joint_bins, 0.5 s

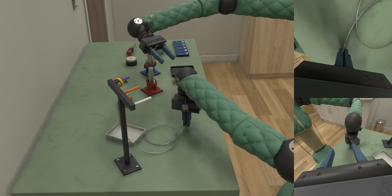R joints 95 11 -98 57 -19 95 -102, 845 130 246, -72 53 -44, 56 82 7, 56. L joints 68 53 -72 108 80 -91 -47, 741 269 27, -1 -6 -100, 98 -17 0, 3. Torso joints 609. Camera 627 1338 775, 22 -84 -50, -97 -22 -5

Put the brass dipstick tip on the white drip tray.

128 128 128 128 128 128 128 130 143 130 139 138 123 123 188 0 128
